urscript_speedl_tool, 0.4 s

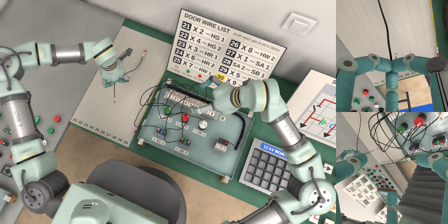R 114 852 278, -50 84 22, 3 27 -96, 78, tips 0 -47 147, 41 23 147, -40 24 147. L -207 1025 419, 0 100 -1, 97 0 -26, 0, tips 0 6 133, 6 -4 134, -9 -5 131. Base. Camera 1196, 0 96 27, 100 0 0

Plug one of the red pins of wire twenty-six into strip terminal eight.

speedl(in_tool([0.000, 0.000, 0.000, 0.00, 0.00, 0.00]), a=5) # right
rq_move(115) # right
set_thumb([0.000, 0.000, 0.000]) # right
set_index([0.000, 0.000, 0.000]) # right
set_middle([0.000, 0.000, 0.000]) # right
speedl(in_tool([0.000, -0.002, 0.003, 0.00, 0.00, 0.00]), a=5) # left
rq_move(255) # left
set_thumb([0.000, 0.000, 0.000]) # left
set_index([0.000, 0.000, 0.000]) # left
set_middle([0.000, 0.000, 0.000]) # left
set_base([0.000, 0.000, 0.000])
